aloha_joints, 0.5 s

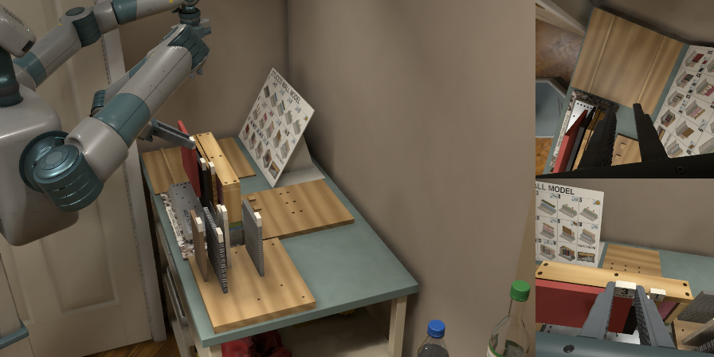R joints 112 -17 -115 111 -112 100 -32, 546 99 292, 77 -28 -57, -34 -94 0, 29. L joints 102 36 -92 59 -85 100 -58, 753 366 373, 0 0 -100, 99 16 0, 26. Torso joints 836. Base. Camera -294 -1380 1146, 52 69 -51, 78 -62 -4
[1.780, 0.625, -1.597, 1.023, -1.478, 1.738, -1.011, 0.20, 1.946, -0.293, -2.014, 1.935, -1.957, 1.741, -0.560, 0.23, 0.836, 0.000, 0.000, 0.000]

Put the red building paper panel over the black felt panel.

[1.780, 0.625, -1.597, 1.023, -1.478, 1.738, -1.010, 0.20, 1.901, -0.309, -2.058, 1.924, -1.995, 1.727, -0.530, 0.00, 0.836, 0.000, 0.000, 0.000]
